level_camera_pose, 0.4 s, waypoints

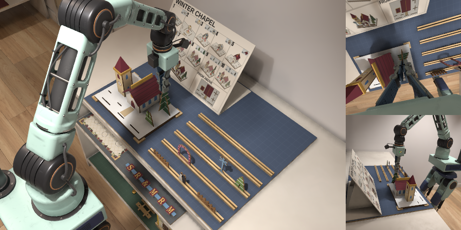R -33 932 904, 0 100 0, 66 -1 -75, 3. Base. Camera 1914, 0 77 64, 100 0 0
R492733476500600500566499425003 B500500500

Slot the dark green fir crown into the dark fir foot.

R492736476500600500566499425000
